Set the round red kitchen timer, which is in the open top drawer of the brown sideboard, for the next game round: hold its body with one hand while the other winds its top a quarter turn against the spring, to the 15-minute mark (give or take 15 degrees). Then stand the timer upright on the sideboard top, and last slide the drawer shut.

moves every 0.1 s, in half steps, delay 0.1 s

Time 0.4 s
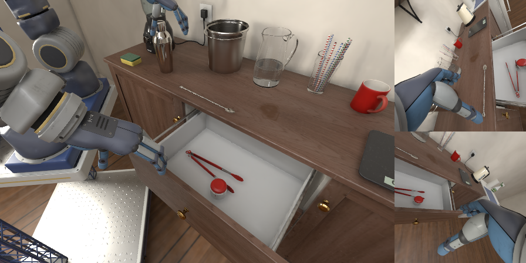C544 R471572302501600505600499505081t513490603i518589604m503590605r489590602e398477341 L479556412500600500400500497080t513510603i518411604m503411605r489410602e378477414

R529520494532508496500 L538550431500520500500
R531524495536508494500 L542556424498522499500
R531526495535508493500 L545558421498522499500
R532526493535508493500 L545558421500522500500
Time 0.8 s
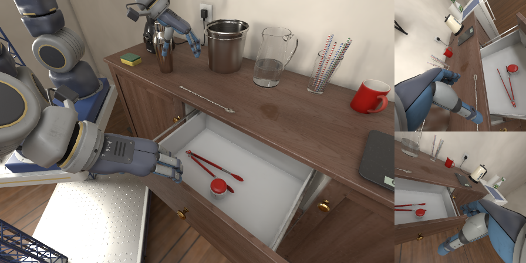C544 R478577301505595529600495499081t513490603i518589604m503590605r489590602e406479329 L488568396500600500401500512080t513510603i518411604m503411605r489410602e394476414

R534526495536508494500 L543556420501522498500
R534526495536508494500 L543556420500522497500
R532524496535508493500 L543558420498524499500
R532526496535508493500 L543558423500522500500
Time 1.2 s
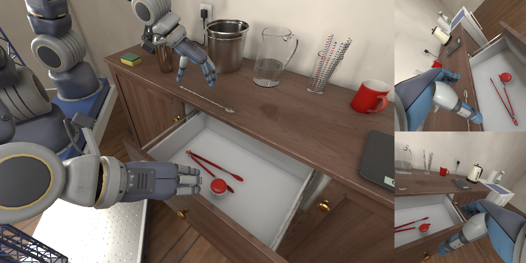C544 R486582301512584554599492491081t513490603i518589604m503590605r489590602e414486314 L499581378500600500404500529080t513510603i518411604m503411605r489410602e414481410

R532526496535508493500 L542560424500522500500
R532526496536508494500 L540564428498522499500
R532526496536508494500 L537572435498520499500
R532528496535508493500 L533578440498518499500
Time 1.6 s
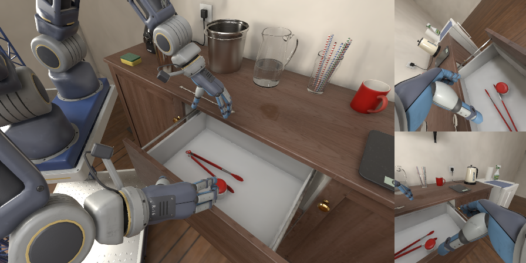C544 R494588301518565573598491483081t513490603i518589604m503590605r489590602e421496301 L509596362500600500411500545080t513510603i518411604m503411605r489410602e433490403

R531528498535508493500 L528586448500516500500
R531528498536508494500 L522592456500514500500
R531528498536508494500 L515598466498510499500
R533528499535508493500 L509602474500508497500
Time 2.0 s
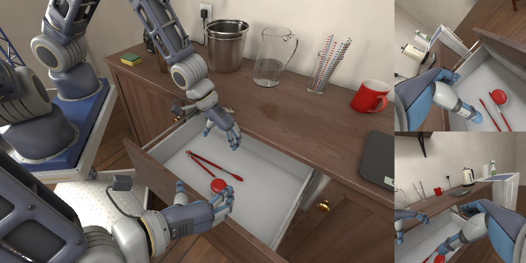C544 R502594300526542587597493475081t513490603i518589604m503590605r489590602e427509289 L515616351499600500417499555080t513510603i518411604m503411605r489410602e449504395

R533528499535508493500 L503604482500506497500
R533528499536508494500 L499606492500504500500
R530526499534508495500 L497600498
R526522502528508496500 L494588501
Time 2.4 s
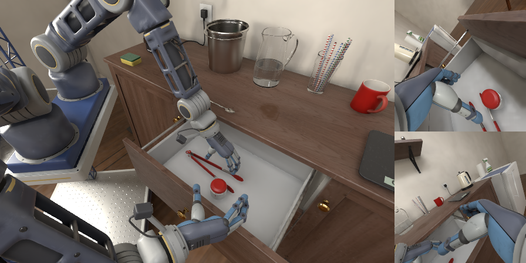C544 R510600300532516593595497468081t513490603i518589604m503590605r489590602e432524280 L516640347500600500419499559080t513510603i518411604m503411605r489410602e459521386

R520516502522506496500 L493568500498502499500
R514512501517504497500 L496546502
L499524502
R502500501503500500500
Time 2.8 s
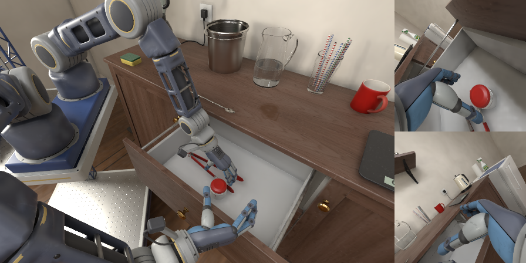C544 R515603300536500593593500464081t513490603i518589604m503590605r489590602e435535276 L515653347500600500419500559080t513510603i518411604m503411605r489410602e464533381

hold
hold
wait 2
R496496502
L496496502
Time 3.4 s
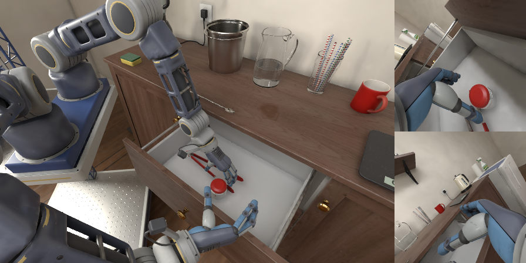C544 R515603300536500593593500464081t513490603i518589604m503590605r489590602e435536275 L515654347500600500419500559080t513510603i518411604m503411605r489410602e464534381

R496496502
hold
hold
Lt500499500i500501500m500501500r500501500
L498510499t500496501i500505501m500505500r500505500
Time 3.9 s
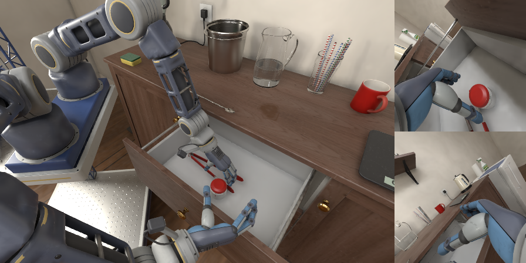C544 R515603300536500593593500464081t513490603i518589604m503590605r489590602e435535275 L515654347500600500419500559080t513510603i518411604m503411605r489410602e464534381

L500524497i500506501
L501538496t500496501m500505500r500505500
L501546496t500492501i500504501m500501500
L500548497t500498500i500501500
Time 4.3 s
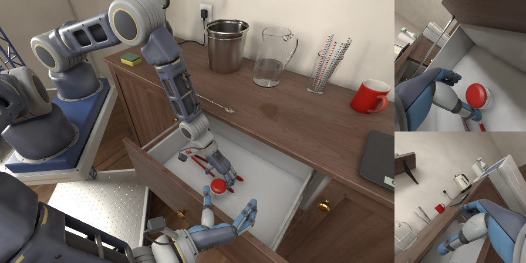C544 R515603300536500593593500464081t513490603i518589604m503590605r489590602e435535275 L515659347500600500419500559078t513507604i518417605m503415605r490415602e465539380

L498542499i500499500m500501500
L498532499
L500520500i500499500
L499510502
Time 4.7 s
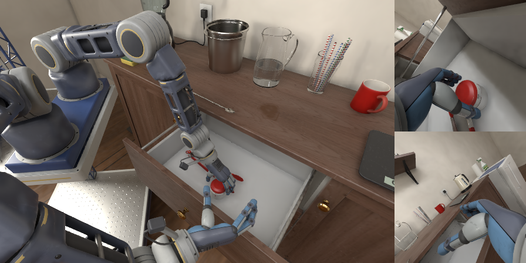C544 R515603300536500593593500464081t513490603i518589604m503590605r489590602e435535275 L515668346500600500419500559075t513504604i518417605m503416605r490416602e467547378

hold
hold
Rt500505501i500495501m500495500r500495500 Lt500494500i500504500m500505500r500505500
hold
Rt500504501i500495501m500495500r500495500 Lt500494500i500504500m500505500r500505500
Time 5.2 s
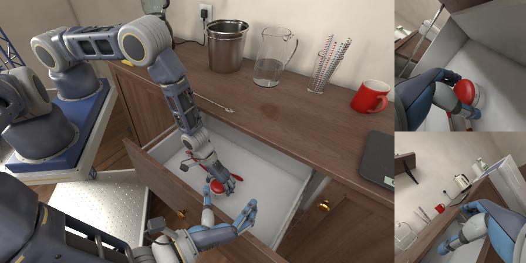C544 R515603300536500593593500464081t513490604i518588605m503589605r489589602e435535275 L515670346500600500419500559073t513504604i518418606m503417605r490417602e467549378

Rt500505501m500499500 Lt500495500i500504500m500505500r500505500
Rt500510501i500495501m500498500 Lt500494500i500504500m500505500r500505500
Rt500501500i500499500r500499500 Lt500494500m500505500r500505500
Lt500499500i500503500m500505500r500505500
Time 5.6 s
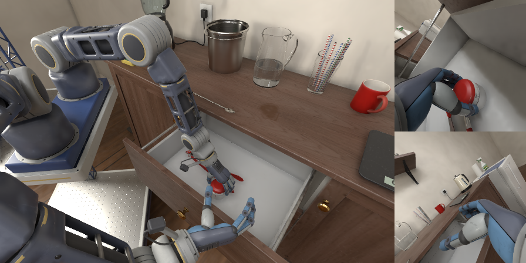C544 R515603300536500593593500464074t513497605i518583606m503585605r490584602e435535275 L515670346500600500419500559060t513497604i518423606m504424605r490424602e467549378

Ri500502499 Li500504500m499500500r500505500
Lr500505500
Ri500501500 Li500499500r500502500
Lt500482499i500507500m501505499
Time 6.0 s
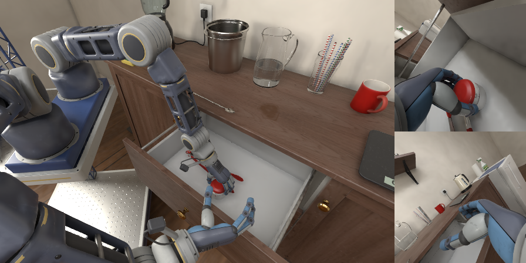C544 R515603300536500593593500464074t513496605i518582605m503583605r490584602e435535275 L515670346500600500419500559059t513497604i518426606m503425605r490430602e467549378

Lt502465494i500517499m501511499
L499496502t503454487i499525496m501515498
L499480502t503457487i499525496r500507499
L499460502t503457486i499527495m500517497
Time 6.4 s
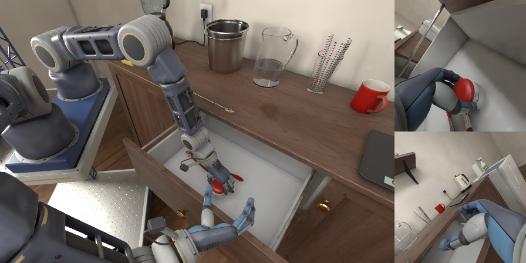C544 R515603300536500593593500464075t513496605i518583605m503583605r490584602e435535275 L515670346500600500419500559054t513492605i518426606m503425605r490429602e467549378

L500436500500496500500r501508499
L500418503500492500500m501517497
L500404503500486500500
L502398504500482500500
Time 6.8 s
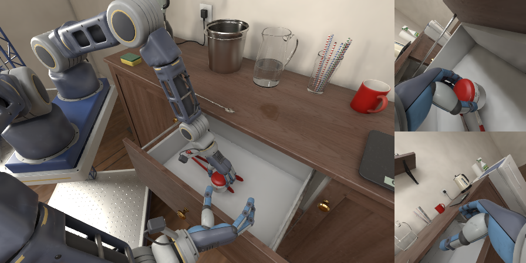C544 R515603300536500593593500464075t513496605i518583605m503583605r490584602e435535275 L516655346500600500417500556054t514493605i518427605m503426605r489432602e464537379

L500396503500478500500
L502394504500476500500
L504394501500474500500
L507396497500470500500
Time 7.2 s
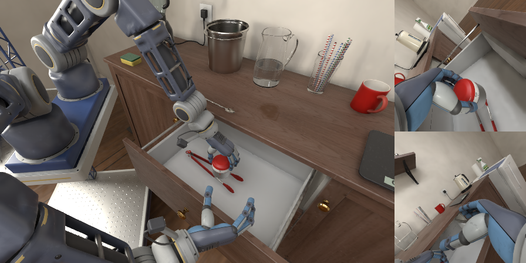C544 R515603300536500593593500464075t513496605i518583605m503583605r490584602e435535275 L517632347500600500409500540054t514493605i518427605m503426605r490432602e454519377

L510400490500468500500
R500496503 L515404483500466500500
R505496514 L516416477503466500500
R509496529 L520426472503466500500
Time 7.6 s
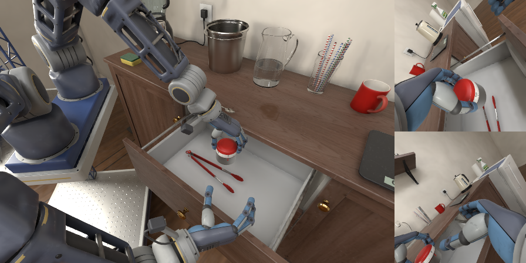C544 R515603301536500593593500464075t513496605i518583605m503583605r490584602e435535275 L519611344500600499401500516054t514493605i518427605m503426605r490432602e439509369

R515496548 L523436468500464500500e461520445
R520496561 L525444466498464499500e474528451
R524494569 L521454468501468498500e484534457
R526494570 L518462471501474498500
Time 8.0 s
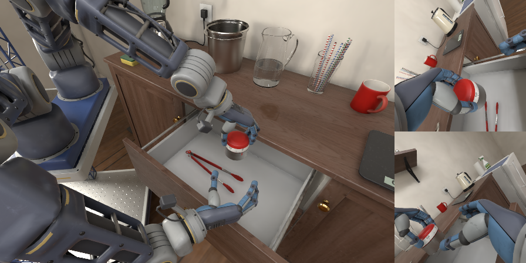C544 R519602312536500593593500464075t513496605i518583605m503583605r490584602e439534278 L525598337500600499401500489054t514493605i518427605m503426605r490432602e430512357

R525494568 L512472479501482498500
R521496560 L507482487500488500500
R517498555e519506511
R515498548 L500496500
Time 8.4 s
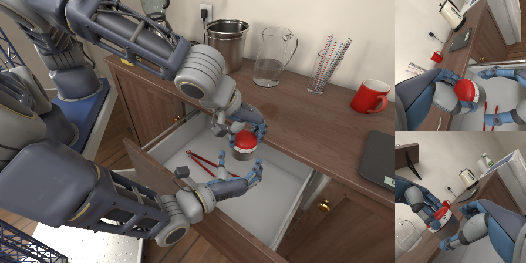C544 R524602326536500593593500464075t513496605i518583605m503583605r490584602e444534282 L527593333500600500403500477054t514493605i518427605m503426605r490432602e429518352

R513498537
R508498526
R502496514 Lt501456486r501507500
hold
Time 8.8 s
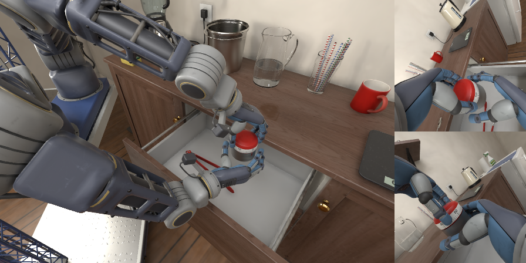C544 R527602333536500593593500464075t513496605i518583605m503583605r490584602e448535284 L528593332500600500403500477054t514493605i518427605m503426605r490432602e429518352

hold
hold
Rt500512500i500489500m500488500r500488500
hold
Rt500511500i500489500m500488500r500489500
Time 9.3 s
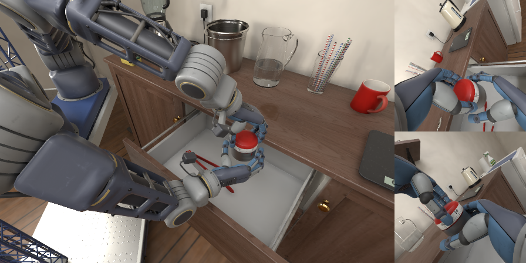C544 R527602333536500593593500464071t513498605i518581606m503581605r490582602e448535285 L528593333500600500403500477054t514493605i518427605m503426605r490432602e429518352

Ri500501500m500499500r500496500
Rt501514499i500493500m500496499 L499496502
Rt502531495i500483499m500491498
Rt503543489i499474497m500485498
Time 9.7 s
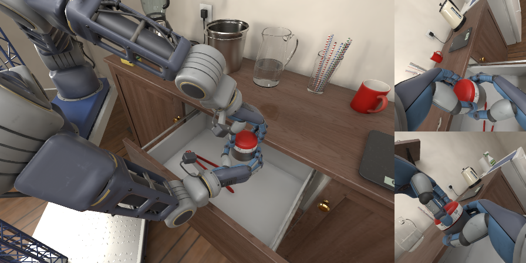C544 R527602333536500593593500464058t513505605i518576606m503576605r490571602e448535285 L528593333500600500403500477054t514493605i518427605m503426605r490432602e429518352

Rt503541489
Rt504543487i499472496m500482497r500496500 L499496502501508498500
L499496502501524498500
R499498502 L498496503500544500500
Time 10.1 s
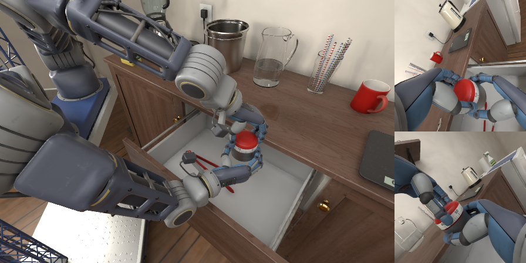C544 R527602333536500593593500464055t513508605i517575605m503576605r489571602e448535285 L528593332500600500402500479054t514493605i518427605m503426605r490432602e429517352

Ri500471495m501481497r500499500 L495498504499564502500
Rt503541487i500472496m501482497 L496498502500576500500i499526496r501505499
Rt503539489i499474496m501483497r500501500 L494496501498576499500
Rt502534492i499479498m500485498 L494496501498574499500e565484609
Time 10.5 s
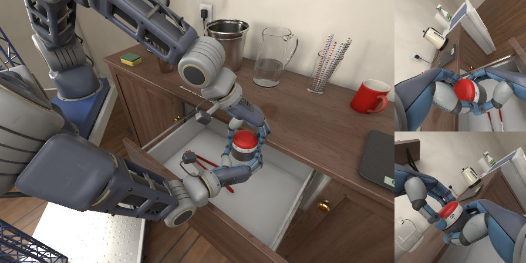C544 R527602333536500593593500464055t513507605i518575605m503575605r489568602e448535285 L527594333500600501403499523054t515493605i518427605m503427605r490432602e437508368

Rt502531493i499480498m500486498r500499500 L494496501500574500500
Rt502530494i500481498m500487498 L494496501500574500500
Rt502529495 L496496502499574502500t499456486r501506499
Rt503531493 L498496503499576502500
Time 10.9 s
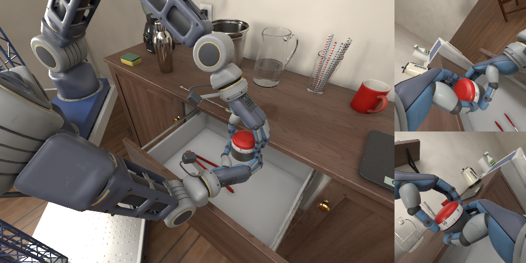C544 R527602333537500593593500463055t512507605i518574605m503575605r489568602e448535285 L527593333501600501429500570054t515493605i518427605m503426605r490432602e450507391

Rt503533493i499481498 L498496503497574500500
R497498500t503536492i499479498m500487499 L498496503497558500500
Rt503540489i499476497m500485498 L498496503500538500500
Rt503542488i500475497 L497496500500520500500t498456486
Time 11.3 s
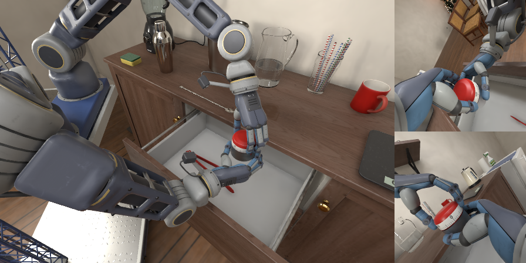C544 R527602333536500593593500464055t513506605i517574605m503574605r489568602e448535285 L527593333500600500473500596054t515493605i518427605m503426605r490432602e462517405

hold
hold
hold
Rt502539490i499476497
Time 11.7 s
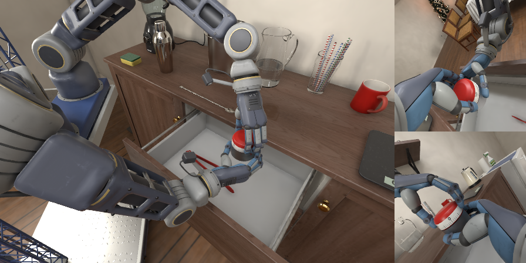C544 R527602333536500593593500464055t513507605i518574605m503574605r489568602e448535285 L527593333500600500481500598054t515493605i518427605m503426605r490432602e464519406

Rt502537490i499477497m500486498
Rt502535491i499478497 L496498499
R498498499t502534492i499479498
Rt502533493i499480498m501487498 L497496500500502500500t498456486r501507499
hold
Rt502532494i500481499
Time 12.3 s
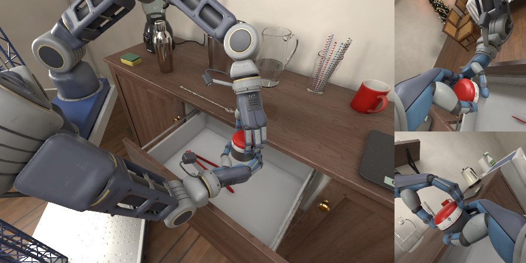C544 R527602333537500593593500463055t513506605i518574605m504574605r489567602e448535285 L527593333500600500481500598054t514493605i518427605m503426605r490432602e464519406

Rt501531494i500482499m500488499
Rt500515499i500491500m500494500
R497498500t500499500i499500500m499500500
R497498498t500498500i499502500m500502500r500503500
Rt500496500i500505500m500504500r500505500
R497498498t500487499i500511500m500512500r500515500
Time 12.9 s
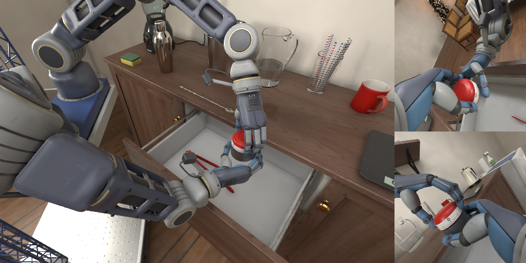C544 R527602333536500593593500464058t513504605i518575605m503575605r489567602e447535285 L527593333500600500481500598054t513493605i518427605m503426605r490432602e464519406

Rt500485498i500514499m500514500r500515500
R493498490t500490499i500509499m500511500
R487498473t500497500i500501500m500502500r500507499
R477498454t500501501m500498500
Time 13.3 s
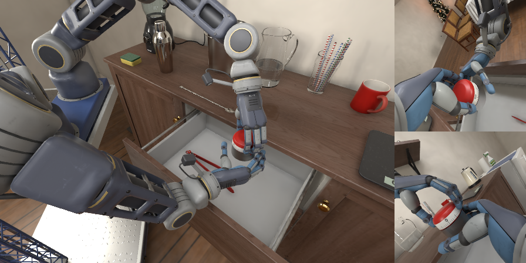C544 R527602331536500593593500464081t513490603i518589604m503589605r489583603e447535284 L527593333500600500482500598054t510494604i518428606m503426605r490431602e464520406

R466498438 Lt504455486i499524496
R447502437498496499500 L500498510500498500500
R425504446498490499500 L503498527500494500500
R410506457498486499500t500501500 L509498553500490500500
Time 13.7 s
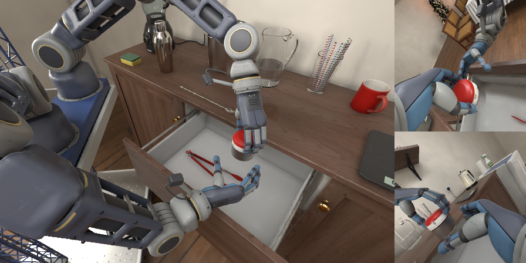C544 R519602319535500594594500465081t513491604i518587605m503587605r489587602e441534280 L527593334500600500481500598054t510494604i518428606m504426605r490431602e464519406

R404508462497484498500 L512498575500486500500
R401510466497484498500 L514498589500484500500t505455486m500515498r501507499e488478548
R400510465497484498500 L516498598500484500500
R400514467498484499500 L516500601500482500500
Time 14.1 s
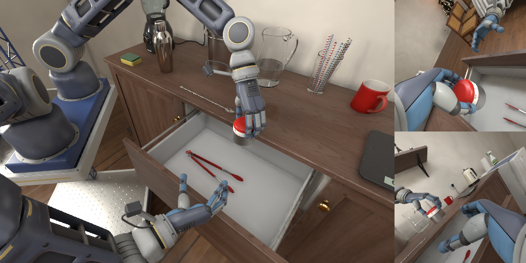C544 R498604310525502597597498475081t513492604i518587605m503587605r489587602e431532274 L530594349500600500472500596054t511494604i519428606m503426605r490431602e462516415

R402522471498482499500 L516500601500482500500
R411538483498480496500 L517500599500482500500
R422558495496478495500 L519498600500482500500t505455486i498525496
R445576512497478498500 L517498599500482500500
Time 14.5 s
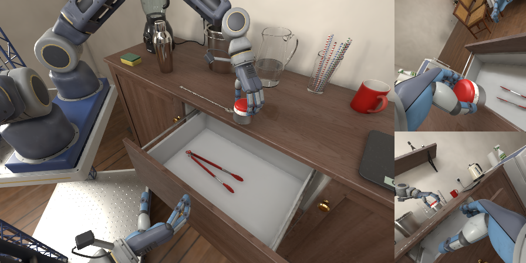C544 R477610304512503599599496488081t513492604i518587605m503587605r489587602e423536269 L534594371500600500459500591054t512494604i518428606m503426605r490432602e459513427

R470590528497480498500 L517498599501482498500
R491590536497484498500 L517500599500482500500
R503580534497488498500 L517500599500482500500
R508560526 L515506595500484500500
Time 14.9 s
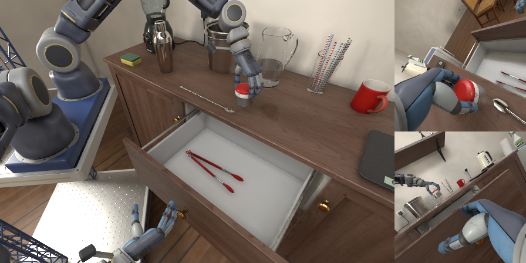C544 R469629308497505600600494503081t513492604i518587605m503587605r489587602e426553266 L538595393500600500446500584054t514494605i517428606m503427605r490432602e456513437

R509538519 L514512587500484500500
R506518512 L512526573500486500500
L509540553500490500500
R500500500 L505542531
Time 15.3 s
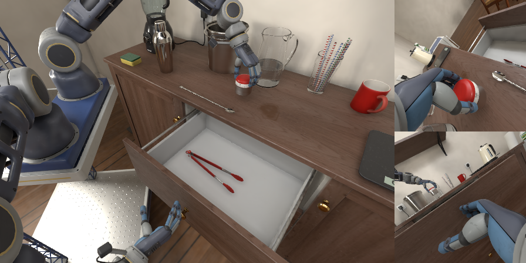C544 R471639313494506600600493506081t513492604i518587605m503587605r489587602e430562266 L541598412500600500437500577054t514494605i517428606m503427605r490432602e455515445

R500498500500498500500 L501534513501498498500
L498520503
hold
hold
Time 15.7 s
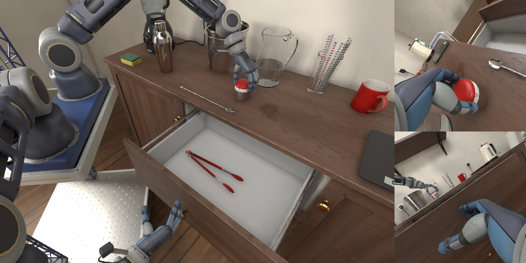C544 R471639313493506600600494507081t513492604i518587605m503587605r489587602e430562266 L542607416500600500435500576054t514494605i517428606m503427605r490432602e457520448

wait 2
L498498499
L498502499
L497506500
L497508500
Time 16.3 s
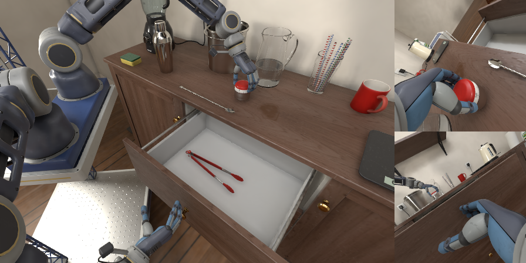C544 R471639313494506600600494507081t513492604i518587605m503587605r489587602e430562266 L542607416500600500435500576054t514494605i517428606m503427605r490432602e457520448

L499508502
L499508502
L497510500
L497496500
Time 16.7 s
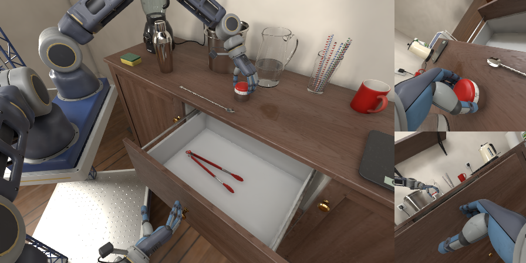C544 R471639313494506600600494507081t513492604i518587605m503587605r489587602e430562266 L542609416500600500435500576054t514494605i517428606m503427605r490432602e458521449

hold
hold
Lt501455486
hold
